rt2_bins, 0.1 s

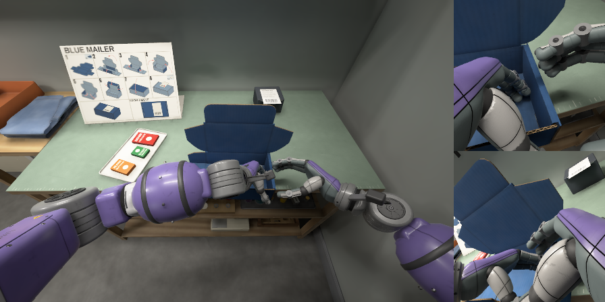R 404 -140 113, 3 95 -32, 100 -3 1, 75, tips 15 1 125, 21 92 126, 4 92 125, -12 92 121. L 420 -115 36, -15 -53 -84, -99 2 16, 83, tips 15 2 124, 21 -96 126, 3 -95 125, -12 -98 121. Base. Head 0 50. Camera 159 0 519, 64 0 -77, 0 -100 0

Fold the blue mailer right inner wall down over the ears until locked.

0 128 133 125 128 128 128 56 128 128 128 128 128 128 128 128 128 128 128 128 128 128 128 128 128 128 35 128 128 128 128 128 128 128 128 128 128 128 128 128 128 128 128 128
